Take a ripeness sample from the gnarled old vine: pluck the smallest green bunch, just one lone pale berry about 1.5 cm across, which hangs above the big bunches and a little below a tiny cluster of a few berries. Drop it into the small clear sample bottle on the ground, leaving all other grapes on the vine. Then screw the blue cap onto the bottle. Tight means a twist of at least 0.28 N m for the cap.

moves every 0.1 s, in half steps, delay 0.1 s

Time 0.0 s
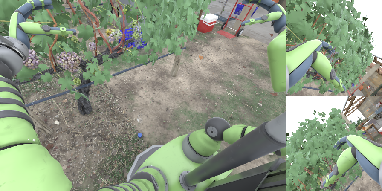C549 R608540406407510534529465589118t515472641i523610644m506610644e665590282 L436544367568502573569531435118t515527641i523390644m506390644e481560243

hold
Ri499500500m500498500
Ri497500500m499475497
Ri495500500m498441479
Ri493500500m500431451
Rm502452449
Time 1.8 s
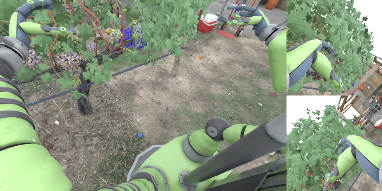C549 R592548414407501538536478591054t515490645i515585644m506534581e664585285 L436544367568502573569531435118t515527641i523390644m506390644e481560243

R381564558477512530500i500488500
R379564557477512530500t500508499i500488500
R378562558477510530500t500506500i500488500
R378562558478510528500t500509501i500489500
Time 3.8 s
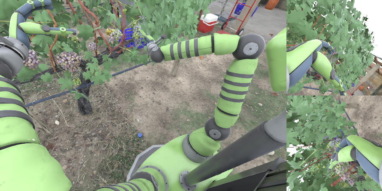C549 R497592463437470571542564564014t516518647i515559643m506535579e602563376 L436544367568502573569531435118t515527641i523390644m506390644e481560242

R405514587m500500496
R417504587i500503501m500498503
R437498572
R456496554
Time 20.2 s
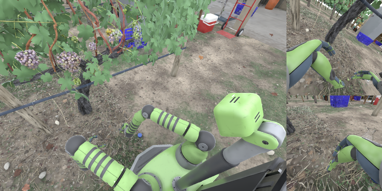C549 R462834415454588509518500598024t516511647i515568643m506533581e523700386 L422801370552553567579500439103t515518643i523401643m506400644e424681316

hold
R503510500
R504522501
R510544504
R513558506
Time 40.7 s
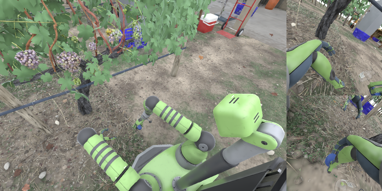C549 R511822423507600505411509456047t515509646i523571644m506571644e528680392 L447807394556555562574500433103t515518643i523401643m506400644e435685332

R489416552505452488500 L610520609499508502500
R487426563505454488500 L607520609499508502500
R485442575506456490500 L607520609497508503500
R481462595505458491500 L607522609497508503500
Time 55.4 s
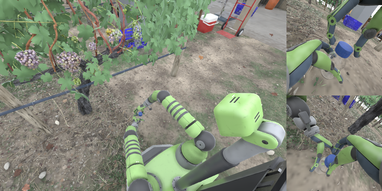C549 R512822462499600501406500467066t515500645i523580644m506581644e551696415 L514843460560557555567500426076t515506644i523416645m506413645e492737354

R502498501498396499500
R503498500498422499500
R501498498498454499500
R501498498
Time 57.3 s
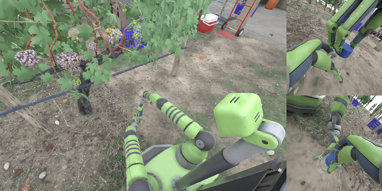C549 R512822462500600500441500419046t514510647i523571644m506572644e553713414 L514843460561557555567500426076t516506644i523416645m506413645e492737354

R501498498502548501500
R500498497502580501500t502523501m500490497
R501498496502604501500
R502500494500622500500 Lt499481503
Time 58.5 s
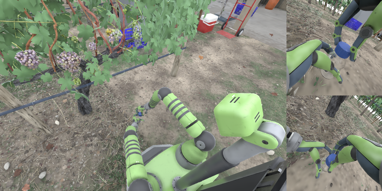C549 R513823460501600499416501554046t513511647i523571644m506572644e547681411 L514843460561557555567500426077t513506644i523416645m506413645e492737354

R496498502504610501500e353526358
R495498503504620501500 Lt503481504
R495498503504622501500
R493498502504610501500
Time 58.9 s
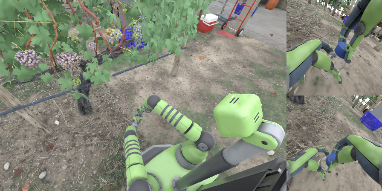C549 R513823460500600499462501593046t514511647i523571644m506572644e527685391 L514843460561557555567501426076t514506644i523416645m506413645e492737354

R492498501504590501500
R492498501506558500500
hold
Lt503481504m499511498
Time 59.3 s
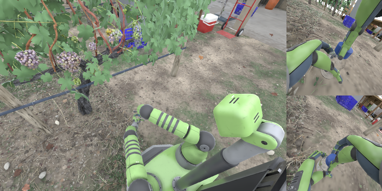C549 R512823460500600500502500600046t514511647i523571644m506572644e518691377 L514843460561557556567501426076t514506644i523416645m506413645e492737354

R499496502503502500500
R499496502
Rt503521501m500491497
Rt502510501i499492498m500496499
Rt499500500i500501500m500500501
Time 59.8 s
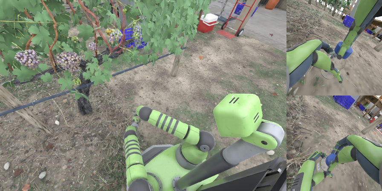C549 R512823460500600500503500600046t514511647i523571644m506572644e517692376 L514843460561557556567501426076t514505645i523416645m506413645e492737354

Rt500499500m500501500
Rt500499500i500501500m500502500
Rt500498500i500502500m500502499
Rt500497500i500503500m500503500
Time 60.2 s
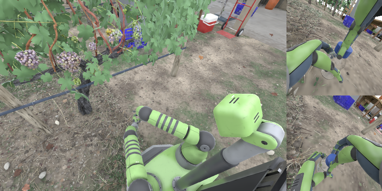C549 R511823460500600500503500600050t514509646i523574644m506574645e517692376 L514843460561557555567501426075t516505645i523416645m505413645e492737354

Rt501491499i500508499m500507499
Rt501493498i500506499
Rt501496499
Rm500501500
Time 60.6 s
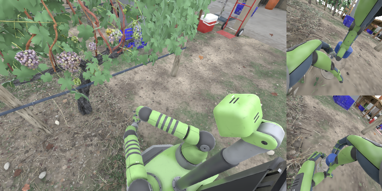C549 R511823460500600501503499600065t515501645i523581644m506581644e517692376 L514843460561557555567500426075t516505645i522416645m505413645e492737354

R500498500500492500500
R502498501500478500500
R503498503500450500500
R504498501500416500500e564456603
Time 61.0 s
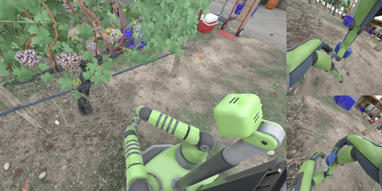C549 R512823460500600501497499600065t515501645i523581643m506581644e519690379 L514843460561557555567500426075t516505645i522416645m505413645e492737354

R504498501500392500500
R503498500499382502500
R503496500499382502500
R502496501499388502500 Lt499481503
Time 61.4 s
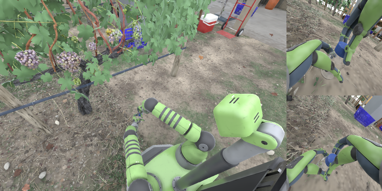C549 R512823460501600501445500583065t515501645i523581643m506581644e533683398 L514843460561557555567500426075t516505645i522416645m505413645e492737354

R502494504499392502500e594502590
R502496504499390502500e552530550
R503496505499382502500e526554528
R504500501498372499500
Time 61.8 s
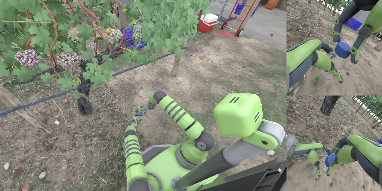C549 R512822462500600502407499538065t515501645i523581643m506581644e543685409 L514843460561557555567500426076t515506645i522416645m505413645e492737354

R504500501497366497500
R506500500497364497500
R504500501497364497500
R504500501500374497500
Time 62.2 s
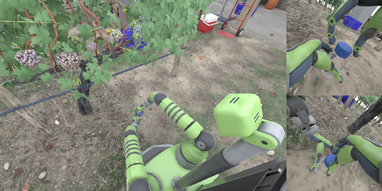C549 R512822462499600501406500467065t515501645i523581643m506581644e547699412 L514843460561557555567500426076t515506645i522416645m505413645e492737354

R503498500500390497500
R501498498500418497500
R500498500500450500500
R500498500500478500500
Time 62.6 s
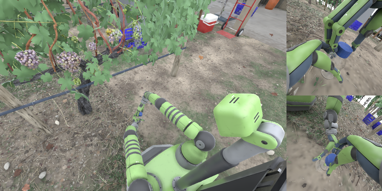C549 R512823462500600501440501420065t515501645i523581643m506581644e551714412 L514843460560557555567500426076t515506645i522416645m505413645e492737354

hold
hold
hold
Rt500502500i500497500m500497500
Rt500505501i500495501m500495500
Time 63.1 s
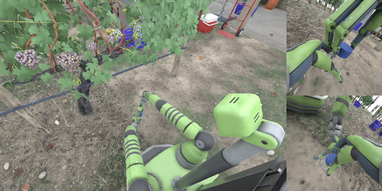C549 R512823462500600500444500417064t515501645i523581643m506580644e552716413 L514843460561557555567500426076t515506645i522416645m505413645e492737354

Rm500495500
Rt500505501i500495500m500495500
Rt500504500i500494500m500495500
Ri500494500m500495500 Lt499481503i499518497
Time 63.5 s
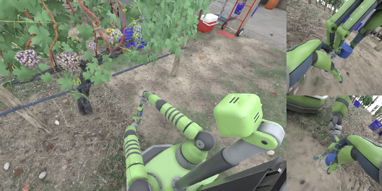C549 R512823462500600500444500417053t515507646i523575644m506575644e552716413 L514843460561557555567500426076t515506645i522416645m505413645e492737354

Rt500504500i500499500m500495500 Lm501510499
Ri499497499m500499500
R501498498t500513501i499491497m500496498
Rt500522502i498484496m500493497
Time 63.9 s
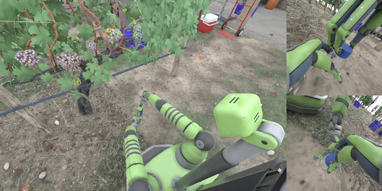C549 R512823462500600500444500417048t515510646i523573644m506572644e552716412 L514843460561557555567500426076t514506644i523416645m506413645e492737354

R501498498500504500500t500524502i498483496m500492497
R501498498500524500500t501525501i498482495m500490497
R501498498500550500500i498481495
R501498498500584500500
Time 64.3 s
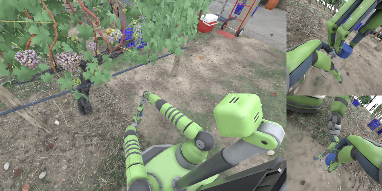C549 R512823462500600500436500423045t514512647i523572644m506572644e550712412 L514843460561557555567500426076t514506644i523416645m506413645e492737354

R501498496500608500500t503523501
R502498494500624500500
R501498493502630501500 Lt501481504
R501498493502632501500
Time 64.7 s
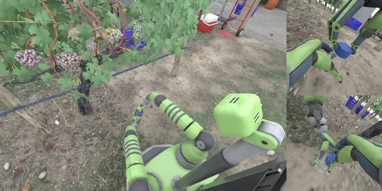C549 R512823462500600501403500474045t514511646i523571644m506571644e546695412 L514843460561557555567500426076t514505645i523416645m506413645e492737354

R500498494502630501500
R500498494499620502500
R499500492499612502500
R499500492499606502500e426488433
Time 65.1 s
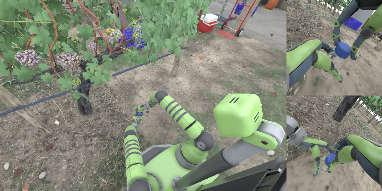C549 R513823461501600500409501541045t514511646i523571644m506571644e545683410 L514843460561557555567500426074t514504646i523416645m506413645e492737354

R497500495502610501500e388508391
R496498499504614501500 Lt503482503i498519497m499511498
R493498502504608501500
R493498502504592501500t505524502i498483495
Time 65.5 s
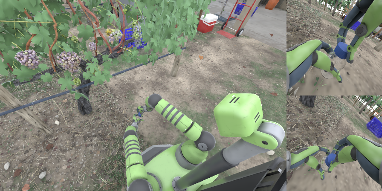C549 R513823460501600499448501585045t512511646i524571644m506572644e529684394 L514843460561557555567501426075t513504645i523416645m506413645e492737354

R495498503504560501500
R496498502504532501500t509524502
R497498503
Lt505481503
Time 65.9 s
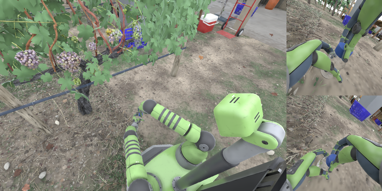C549 R512823460500600499471501596044t512512647i524570644m507572644e524686387 L514843460561557555566501425075t513505645i523416645m506413645e492737354

hold
Rt508522501i497485496 Lt505482503i498518497m499510498
Rt504510501i499493498m499495499 Lt502491502i499509499m500505499
Rt499500500i500501500m500500501 Lt499500501i500501500m500500501
Rt500499500m500501500 Lt499501502i500499500m500499500
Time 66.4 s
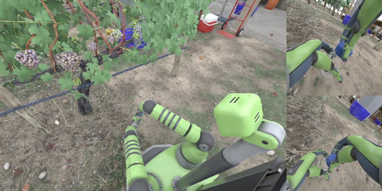C549 R512823460500600500471500596045t513511647i524570644m506573644e523686386 L514843460561557555566501425076t514505645i523415645m506412645e492737354

Rt500499500i500502500m500502499 Lt499502500i500499500m500499500
Rt501499500i500502500m500503499 Lt500500499i500498500m500498500
Rt500498500i500504500m500504500 Lt500504499i500497500m500497500
Rt502491499i499510500m500508500 Lt501512499i500485499m500488499
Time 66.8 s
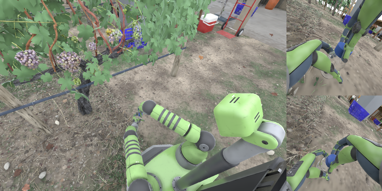C549 R512823460500600500472500596050t512508646i524572644m506575644e523687386 L514843460561557555567500426080t513507645i524413645m506410646e492737354

Rt503483497i499515500m500512500 Lt501518497i500481499m500484499
Rt503481496i499513500m500511500 Lt501517496i500483499m500486498
Rt502490497
Rt500499499 Lt501504499
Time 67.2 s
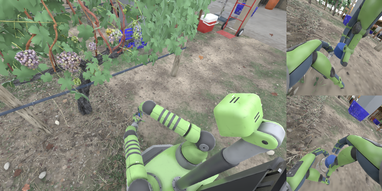C549 R512823460500600501472499596082t515490643i523588644m506588644e523687386 L514843460561557555567500426115t514524642i524394644m506394644e492737354

Rt500504500i500501499 Lt501500500
hold
Rt500501500
Le490506496
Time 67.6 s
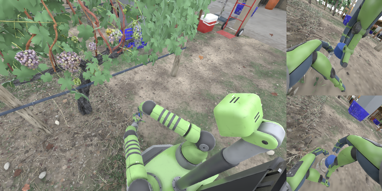C549 R512823460500600501472499596080t516494644i523589644m506589644e523687386 L514843460561557555567500426118t515525642i524392644m506392644e492737354

hold
R500492500 L498496499
R500482500 L498494499
R500468500 L492490491
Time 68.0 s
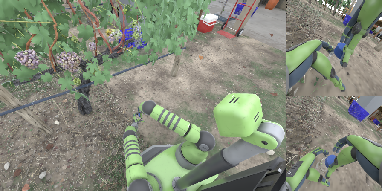C549 R512823460500600501472499596080t516494644i523589643m506589644e523686386 L514843460561557555567500426118t515525642i524392644m506392644e491737354

R503452500 L485484484
R513436501e507442498 L473474476e458458509
R527422500 L464464468e445444508
R543410500 L455456458
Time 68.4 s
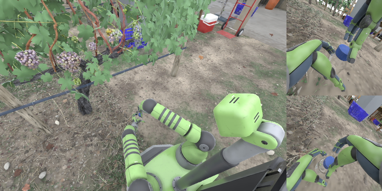C549 R512817460500600501472499596080t516494644i523589643m506589644e523681385 L512841458561557555567500426118t515525642i524392644m506392644e488734355

R559404499 L447448451
R569408499 L439442445
R572416499 L431436440
R561432500 L428436437
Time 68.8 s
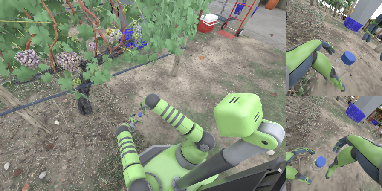C549 R522801460500600501472499596080t516494644i523589643m506589644e529663387 L503833450560557556568500426118t515525642i524392644m506392644e475718356

R548450500 L429438438
R530468499 L443450447
L458462460
L474476475
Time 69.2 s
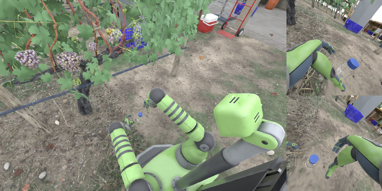C549 R529793460500600501472499596080t516494644i523589643m506589644e533656388 L493824440560557555567500426118t515525642i524392644m506392644e465707354

L486486488
hold
hold
hold
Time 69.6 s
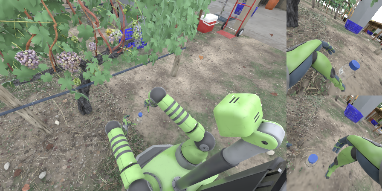C549 R529793460500600501472499596080t516494644i523589643m506589644e533656388 L490822438561557555567500426118t515525642i524392644m506392644e464705354

hold
hold
hold
hold
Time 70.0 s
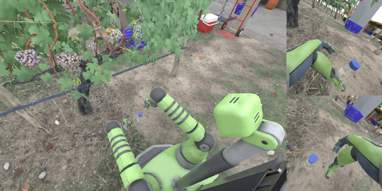C549 R529793460500600501472499596080t516494644i523589643m506589644e533656388 L490822438561557555567500426118t515525642i524392644m506392644e464705354

hold
hold
hold
hold
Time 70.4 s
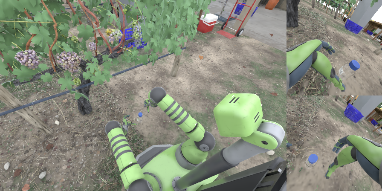C549 R529793460500600501472499596080t516494644i523589643m506589644e533656388 L490822438561557555567500426118t515525642i524392644m506392644e464705354

done
